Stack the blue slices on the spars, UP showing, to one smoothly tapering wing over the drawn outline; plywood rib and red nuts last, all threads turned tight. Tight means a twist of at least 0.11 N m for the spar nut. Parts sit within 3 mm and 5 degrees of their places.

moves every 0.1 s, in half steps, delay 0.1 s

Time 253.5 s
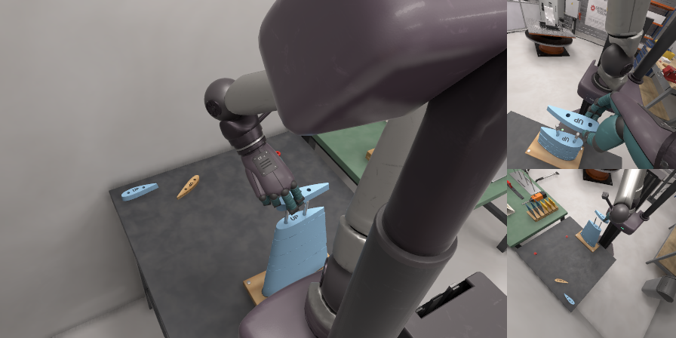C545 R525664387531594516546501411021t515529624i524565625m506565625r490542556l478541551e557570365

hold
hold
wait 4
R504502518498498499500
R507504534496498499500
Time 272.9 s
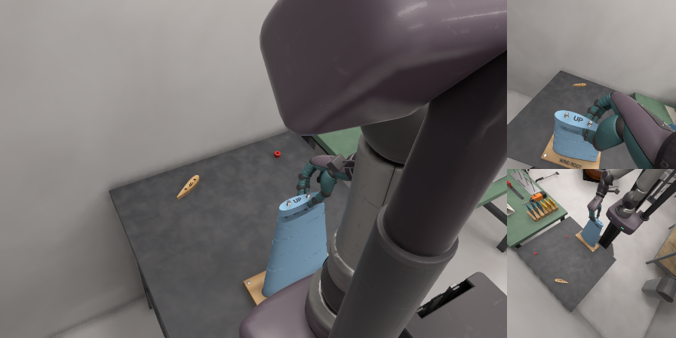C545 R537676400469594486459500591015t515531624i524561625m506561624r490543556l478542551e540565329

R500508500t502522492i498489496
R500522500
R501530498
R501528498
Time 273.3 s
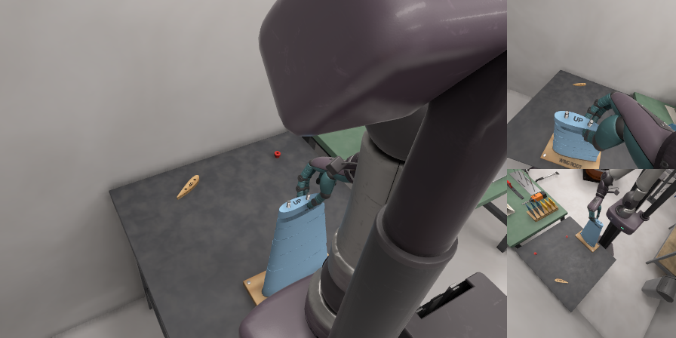C545 R537678400469594486459500591015t515532624i524561625m506561625r490543556l478542551e543564332

R501520498
hold
hold
hold
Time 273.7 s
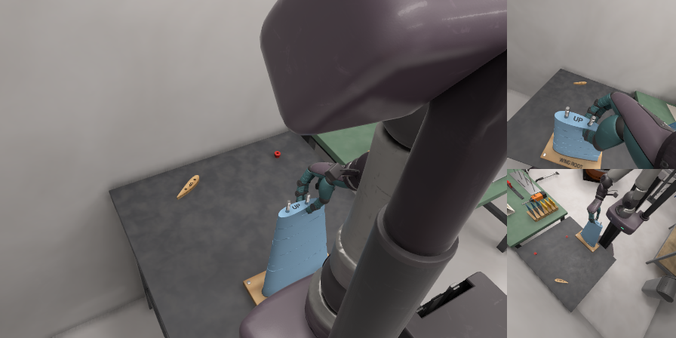C545 R537681399469594486459500591015t515532624i524562626m506561625r490543556l478542551e546564334

R502500501t501516495i498491498m500494498
Rt500506498i499497499m500498499
Rt500499500i500501500m500501500
R500498500t500497500i500503500m500503500
Rt500495500i500505500m500505500
Rt500488500i500512499m500513500r500499504l501498503
Rt500490500m500511500l501497505
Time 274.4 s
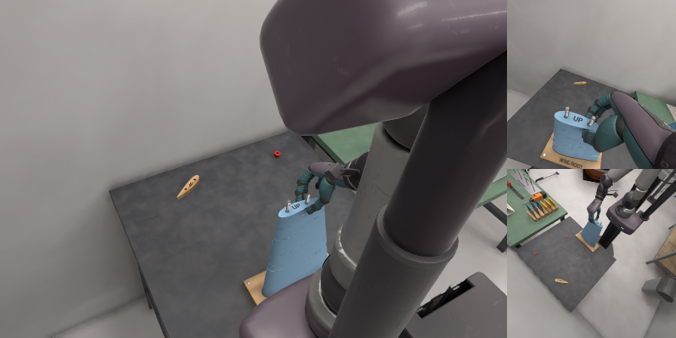C545 R537681400469594486459500591023t515527624i524566626m507565625r490543556l478542551e545564333

Ri500507500r500498507l501497505
Rt500498500r500499504l500499505
Rr500500502
R503498503r500500502l500500503
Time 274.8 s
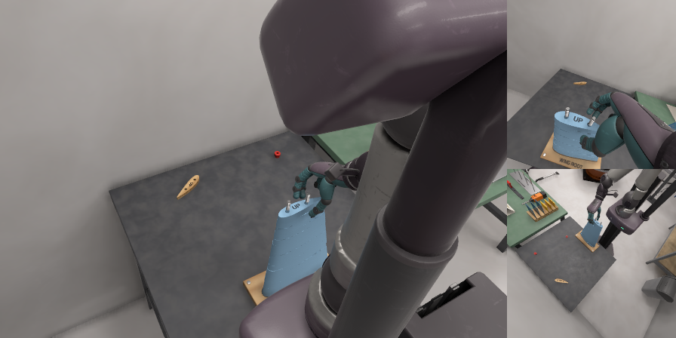C545 R536681400469594486459500591041t515519624i524575625m507575625r490541562l478539557e545564333

R509484524500498500500r500499503
R513472551501496498500
R490474585501490496500r500500502
R461490609502486494500
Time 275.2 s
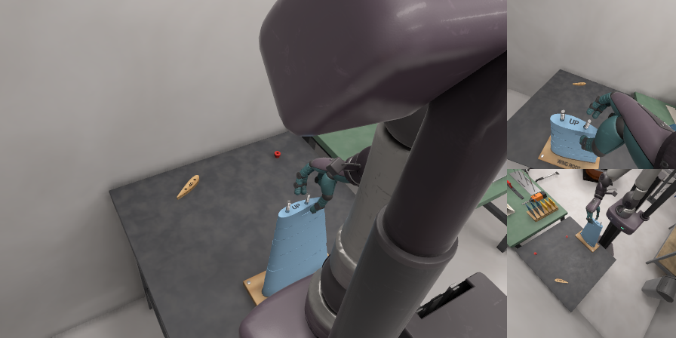C545 R538677406470594486457500590041t515519624i524575625m507575625r490540565l478539559e548564336

R428514615504480493500
R407534614506478494500t500516500
R388550614509478492500t499534500
R372562617511478493500t497552503
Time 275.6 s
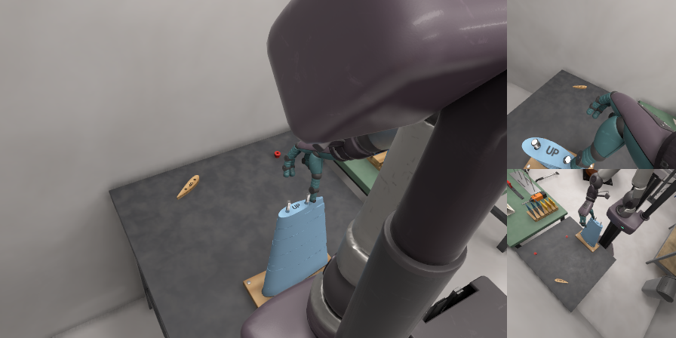C545 R529680420475595484448501585063t516497625i524575625m507575625r490540566l478539559e562567353

R376578585509476492500t499513498
R387576567509476492500t500499500
R389578562509476492500t500493501
R387582561509476492500
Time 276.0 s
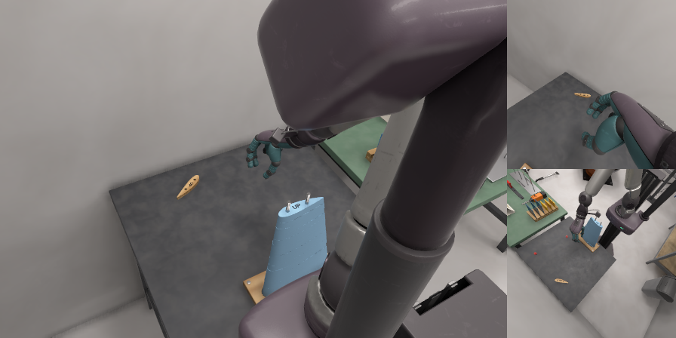C545 R505694438483597484435501576038t515522624i524575625m507575625r490540566l478539559e563577378

R387586561509476492500
R387588559508476494500
R390590558510476495500
R392592557510476495500
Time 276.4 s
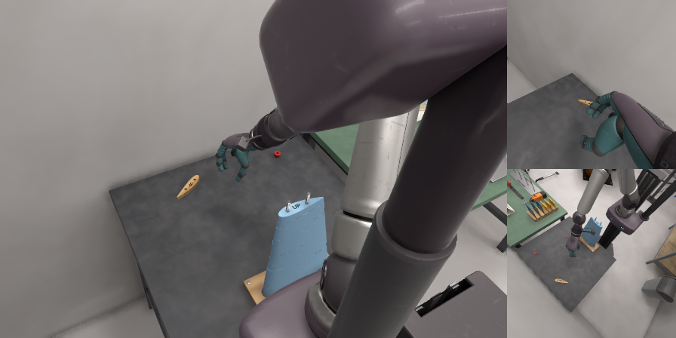C545 R489707447488598486426500567041t515519624i524575625m507575625r490540566l478539559e553591398

R392594557511476493500
R394594557511476493500
R395596555508480494500
R397598556508484496500
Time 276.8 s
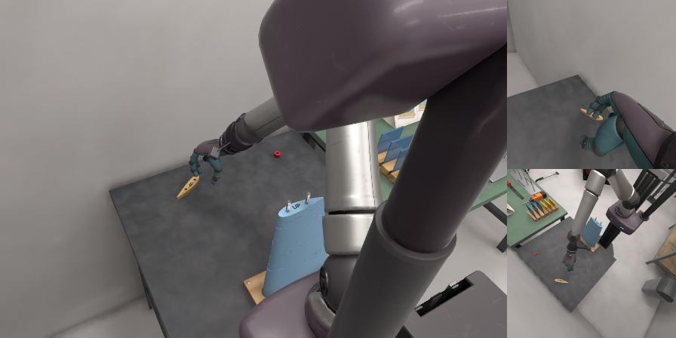C545 R469725458494599490416500555041t515519624i524575625m507575625r490540566l478539559e537607410

R399600555
R404598554
R414590549502498501500
R427580543
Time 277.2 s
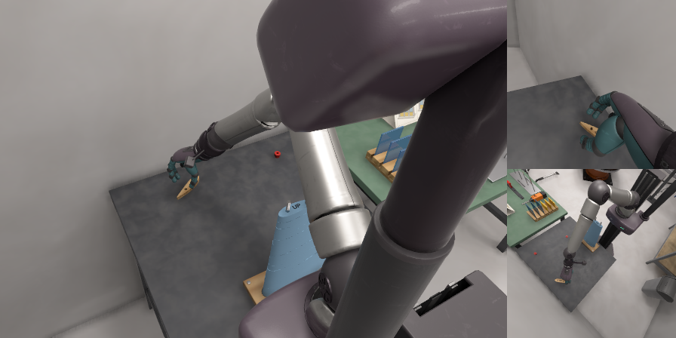C545 R452741468495599491414500551041t515519624i524575625m507575625r490540566l478539559e521627414

R444562534
R460546525
R477526513
R492512506
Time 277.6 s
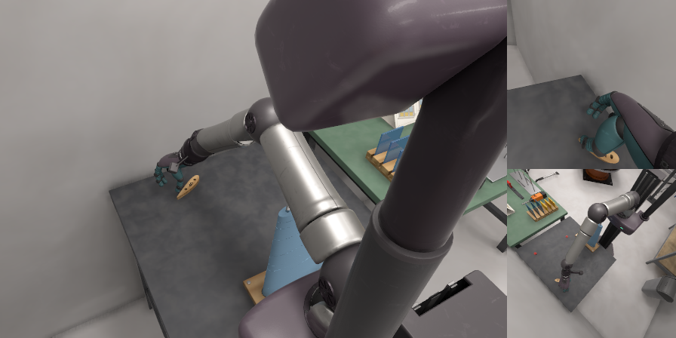C545 R444750473495599491414500551041t515519624i524575625m507575625r490540566l478539559e512640414

hold
hold
hold
hold
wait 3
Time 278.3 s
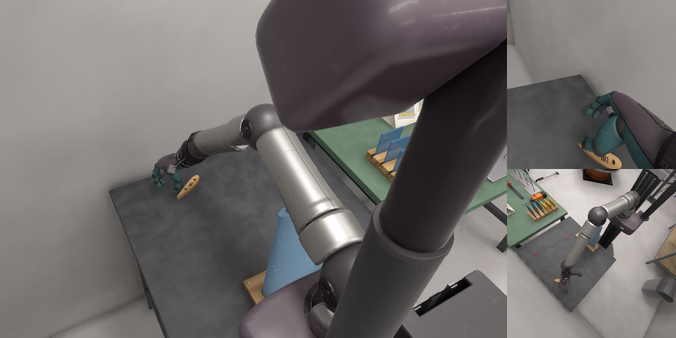C545 R443751473495599491414500551041t515519624i524575625m507575625r490540566l478539559e512641414

B501496500
B504483500
B507467500
R508498503 B509455499
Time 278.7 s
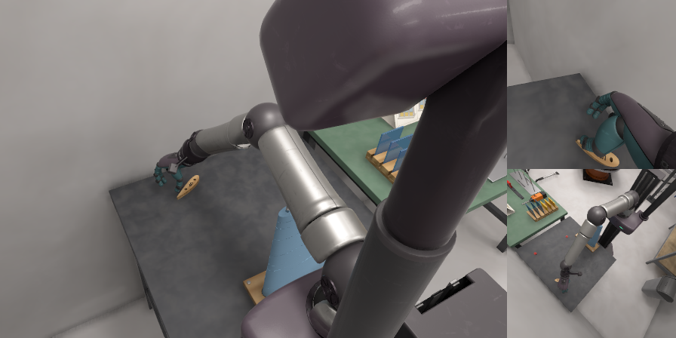C545 R450751479495600491414500551041t515519624i524575625m507575625r490540566l478539559e517641419

B510452499
B509457499
B506469499
hold
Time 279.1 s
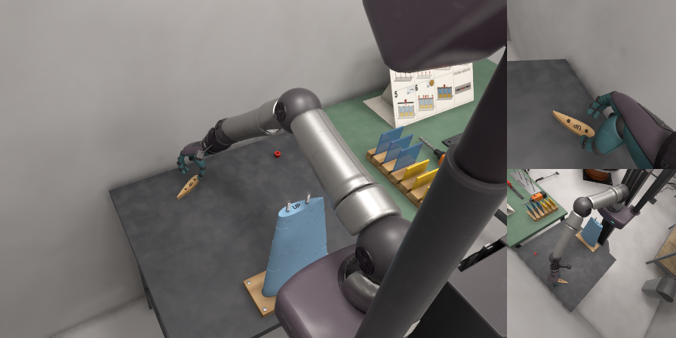C545 R463751490494599491414500551041t515519624i524575625m507575625r490540566l478539559e532641431

hold
hold
hold
hold
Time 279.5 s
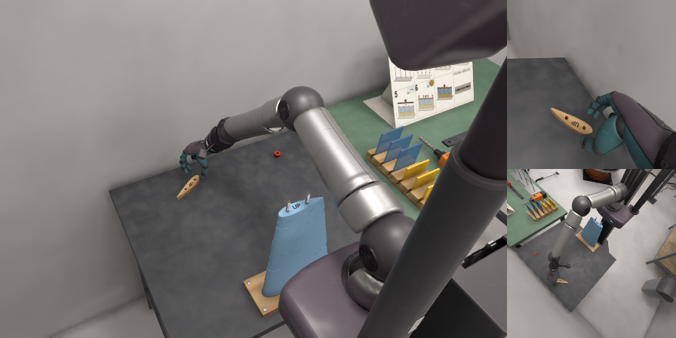C545 R463751489495599491414500551041t515519624i524575625m507575625r490540566l478539559e532641431

hold
hold
hold
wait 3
R496518501t501502500i500499500
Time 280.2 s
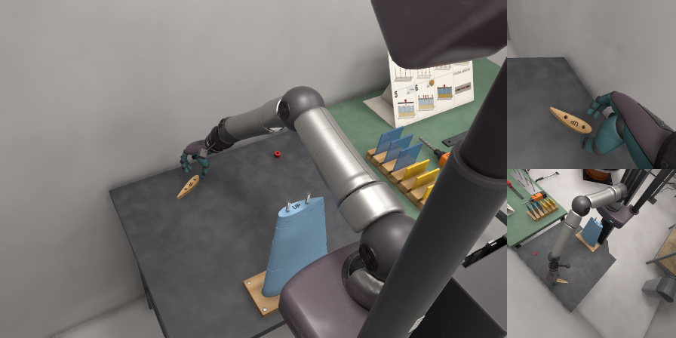C545 R463751490495599491414500551041t515519624i524575625m507575625r490540566l478539559e532641431

R489536502t501510499i499495499m500496499r500500499l501500499
R489550501t500503500i499498500m500499500r500499500l501500500
R494546500t501510498i499495499m500495499r500500498l501500499
R501534498t500501500i500500501m500500501r500500501l500500501
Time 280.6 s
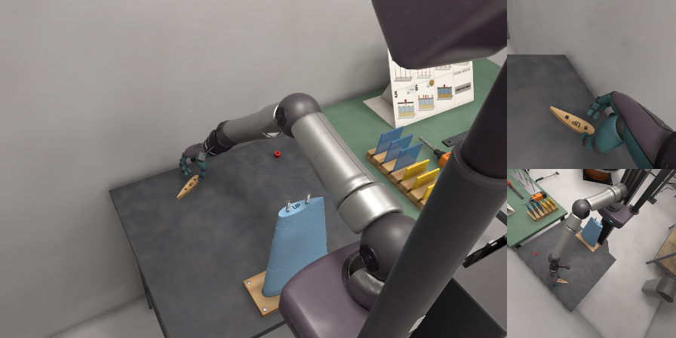C545 R461758490495599491414500551032t515525624i523572625m507573624r490540565l479539559e530648431

R503520499t500508499i500496500m500496500r500501498l500500499
Rt499494501i501501500m500501501r500500501l500500501
hold
Ri500502500
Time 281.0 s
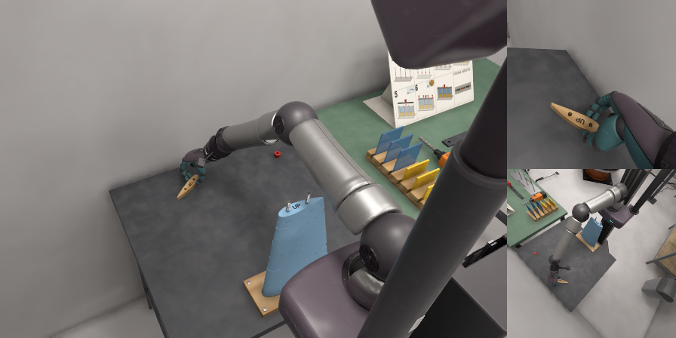C545 R461761490495599491414500551028t515527623i524570625m507571625r490540565l479539559e530651431

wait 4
R501498498
hold
hold
Rt500511500i500489500m500488500
hold
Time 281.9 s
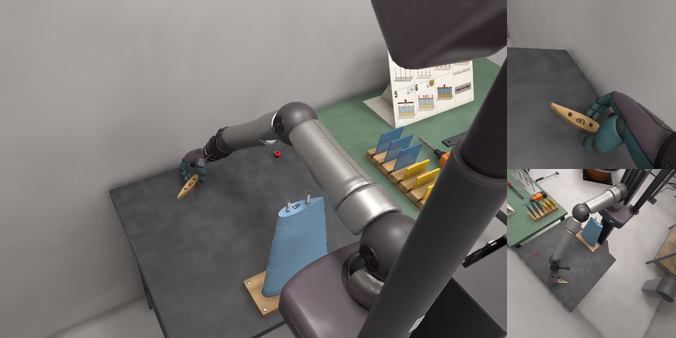C545 R461761490495599491414500551034t515523624i523571625m507572625r490540566l479539560e530651431

Rt500511500i500488500m500488500
Rt501502499i500500499m500500499
Rt502512496i499497498m499497497r500500498l500501498
Rt503521492i498494496m499493495r500500497l501500497
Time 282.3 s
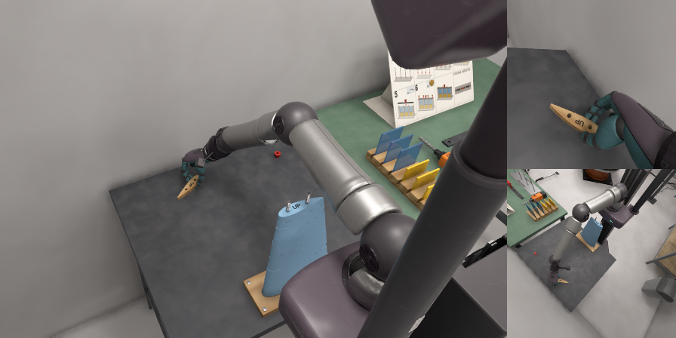C545 R461761490495599491414500551022t515527625i524564626m507564626r490540566l479539560e530651431

R503486499t502521493i498491497m499491496
R503462499t502520494i499488497m500489496r500500497l501500497
R508440488500498500500r500500497
R521426469500494500500t501520494l500500498
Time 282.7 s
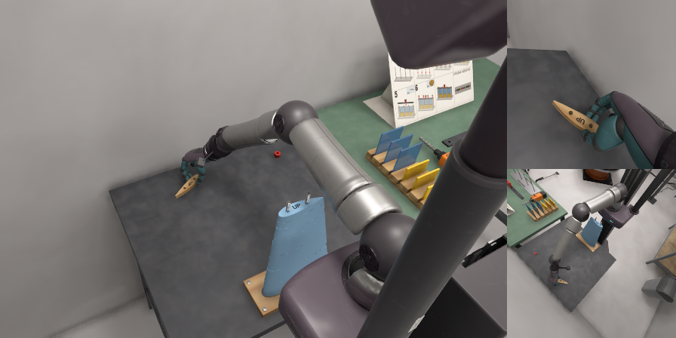C545 R461758490495599491414500551020t515530624i524565625m507564625r490540562l479539556e530646431

R537416447500480500500t501521493m499490496r500500497l500500498
R551404429500462500500
R560398417498442499500t502521493r500501497l500501498
R561396413498430499500
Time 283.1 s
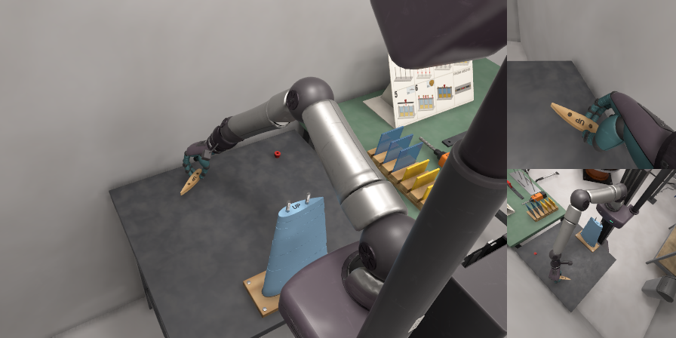C545 R467744481496600491408500539020t515529624i524564625m506564625r490540559l479539554e541629432

R561396413498424499500
R561398413498422499500r499501499l500501499e547422480
R561398413498420499500e538426475
R561398413498420499500e531428470
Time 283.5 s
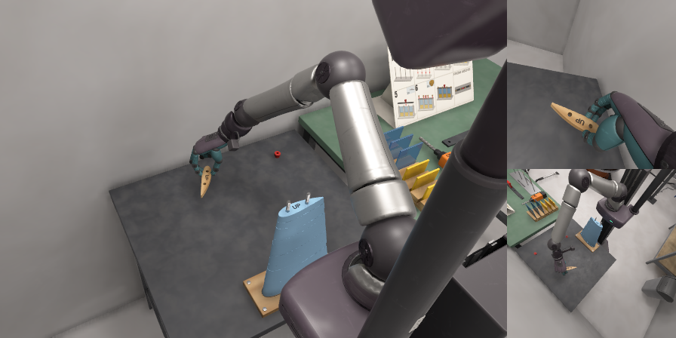C545 R478724465501600491400500492020t515529624i524564625m506564625r490541557l478541552e551614428

R561398413498420499500r500501499l500501499
R561398413498420499500
R559398412498422499500
R557398412496422499500
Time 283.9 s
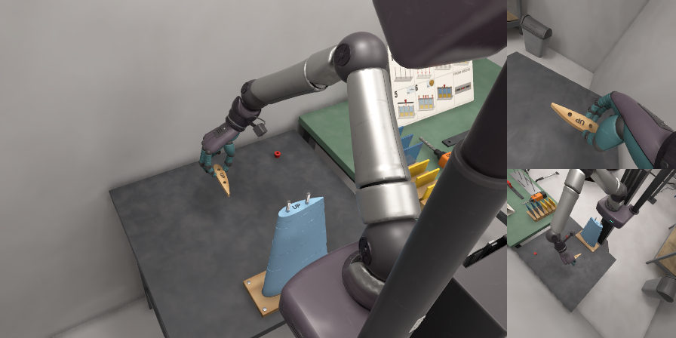C545 R487710452504600492412500453020t515529624i524564625m506564625r490542556l478542551e556602422

R557398412496420499500
R557398412499420497500
R558400410499420497500
R557400407499422497500
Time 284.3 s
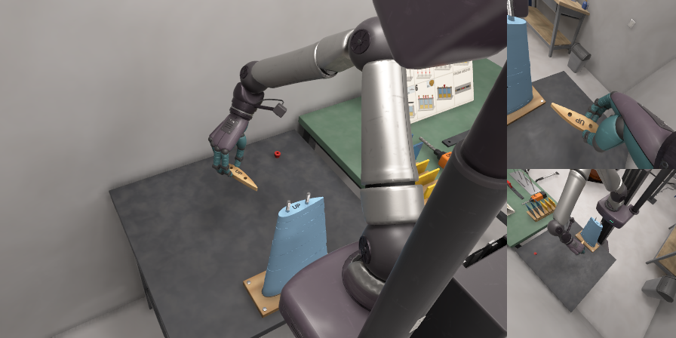C545 R498691436508600495446501416020t515529624i524564625m506564625r490542556l478542551e559591413

R559402406498422499500
R558404403498422499500
R558408401499420497500
R560414398499420497500
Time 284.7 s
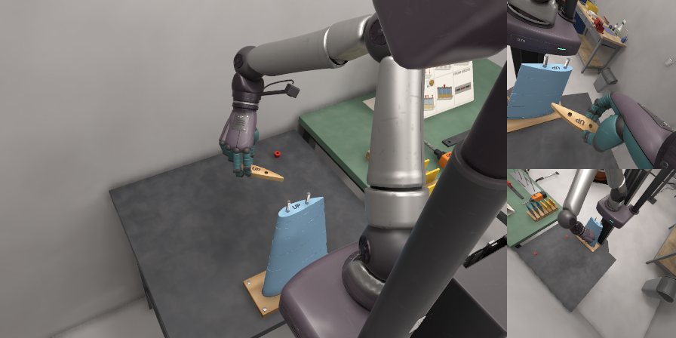C545 R506677422509600499482501402020t515529624i524564625m506564625r490542556l478542551e562580401

R562422392499422497500
R564434384499424497500
R564454384499432497500
R560478389499448497500
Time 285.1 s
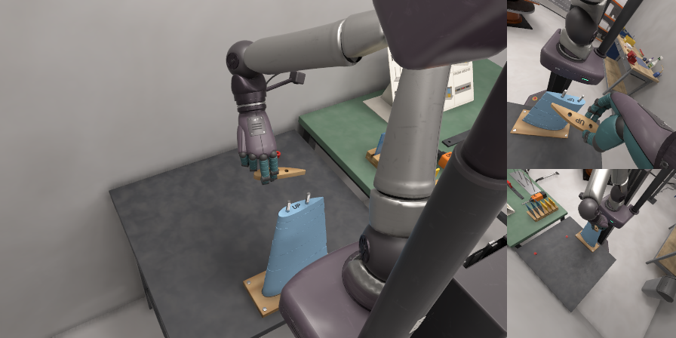C545 R517663402509599504532501405020t515529624i524564625m506564625r490542556l478542551e565570383

R553500406497466497500
R541514427498482499500
R528516455498492499500
R517510476
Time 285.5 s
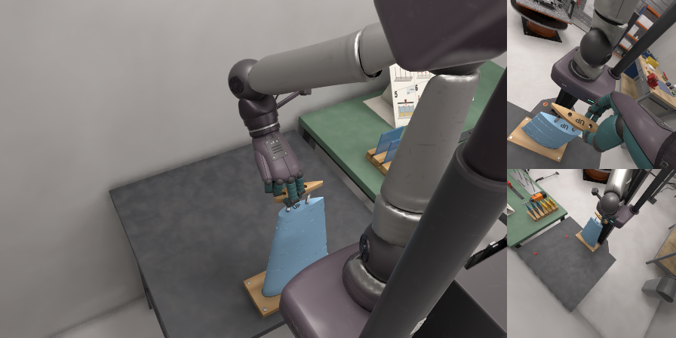C545 R524664389509599505546501411020t515529624i524564625m506564625r490542556l478542551e566566370

hold
hold
hold
hold
hold
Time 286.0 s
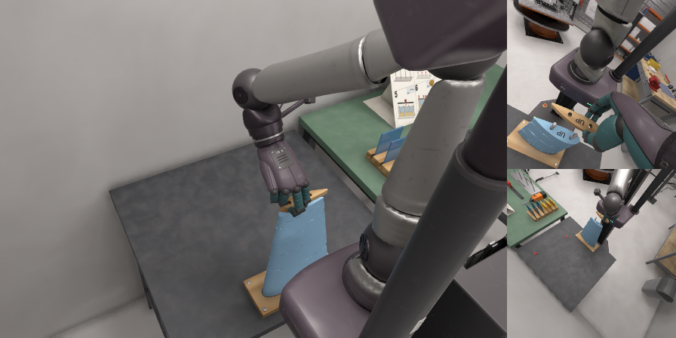C545 R525665387509599505546500411020t515529624i524564625m506564625r490542556l478542551e566566369

hold
R504502518
R507504536
R508508539
R507510530
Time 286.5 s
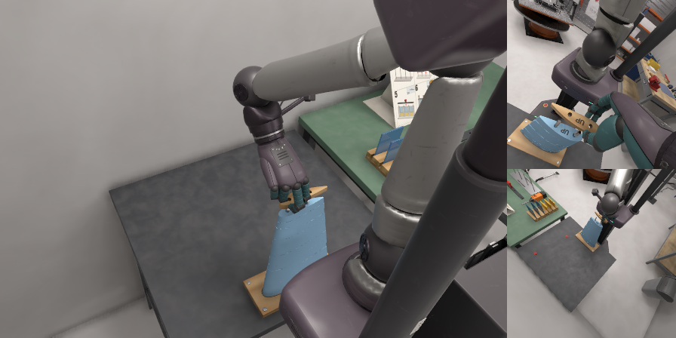C545 R526666392509599505546500411020t515529624i524564625m506564625r490542556l478542551e566567372

R506510515
R504510506
R503510499
R503510499
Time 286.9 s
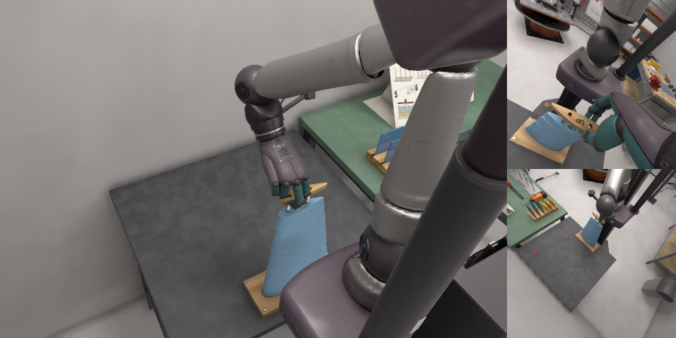C545 R526668394509599505546500411020t515529624i524564625m506564625r490542556l478542551e566567375

R503510499
R503510499
hold
hold
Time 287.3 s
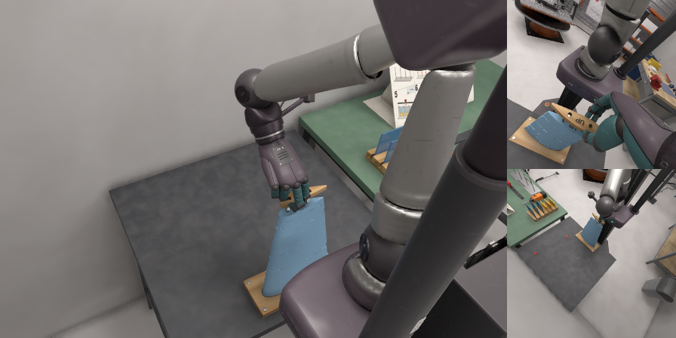C545 R526669394509599505546500411020t515529624i524564625m506564625r490542556l478542551e566568376

hold
Rt503521493i498488496m500491497r500501499
hold
hold
R503524503
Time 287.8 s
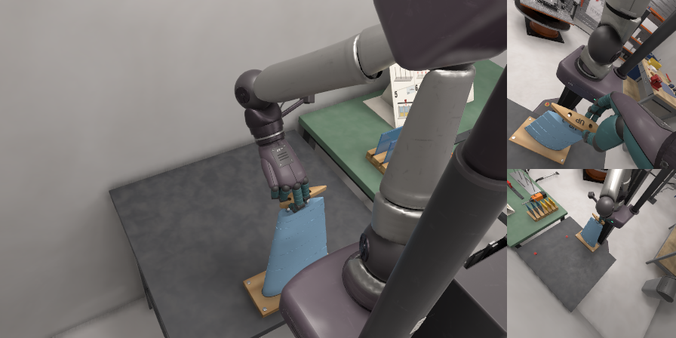C545 R526669393509599505546500411020t515529624i524564625m507564625r490543556l478542551e566568377

R504544506
R504540506
R502520501
R500504494
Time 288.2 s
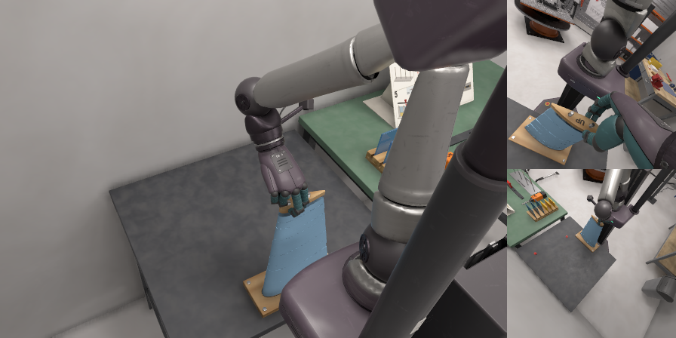C545 R526675394510599504546499411020t515530624i524564625m507565625r490543556l478542551e565570382

R498500487
R496502494
R497500503
R506500502
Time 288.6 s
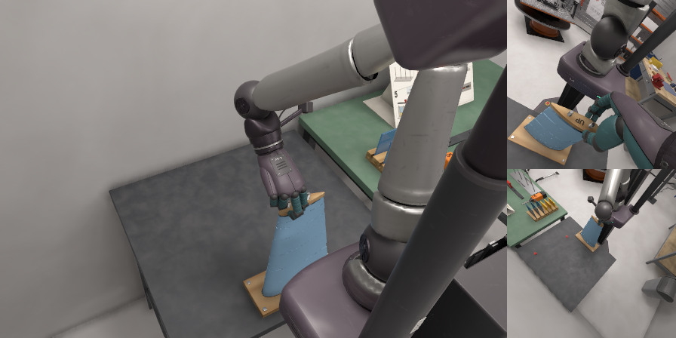C545 R526675393510599505546500411020t515529624i524564625m507564625r490543556l478542551e565570382

R513500498
R509502497
R503504499
R500506500
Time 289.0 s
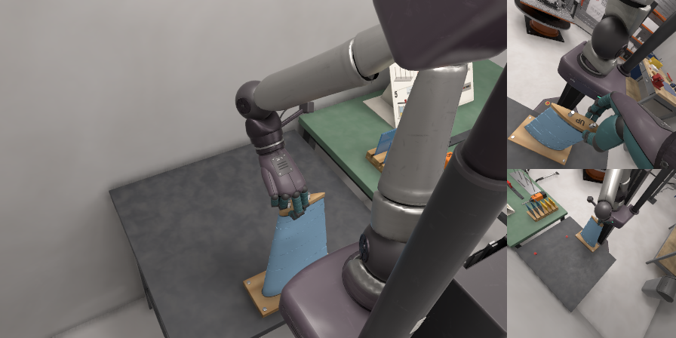C545 R527675393509599505546500411020t515529624i524564625m507564625r490543556l478542551e565570381

R500504500
hold
hold
hold
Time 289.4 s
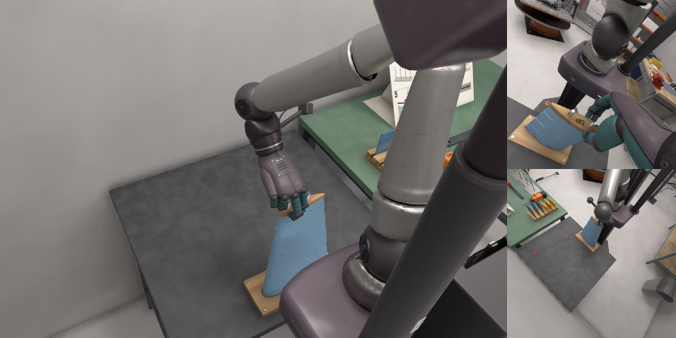C545 R526676394509599505546500411020t515529624i524564625m507564625r490543556l478542551e565570382

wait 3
Rt502511497i499494498m499495498
R503498499t499500500i500499500m500499500
Rt500498500i500502500m500502500
Rt500496500i500504500m500504500
R503498499t500493500i500508500m500509500r500499502l500499501
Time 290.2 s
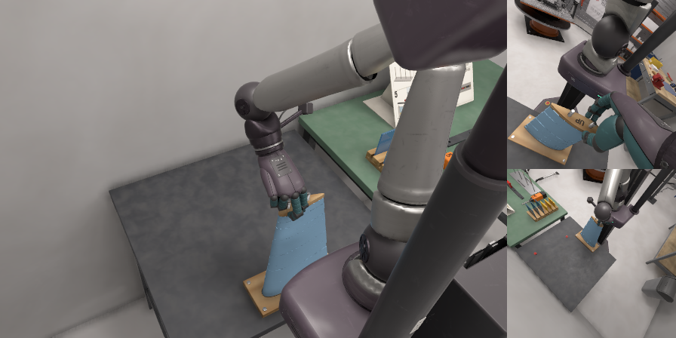C545 R526676394509599505546500411025t515526624i524566625m507566626r490543556l478542551e565570382

Rr500498506l501498505
Rt500496500i500504500m500504500r500499504l500499503
Rr500497504l501498505
R503488499r500499505l500499504
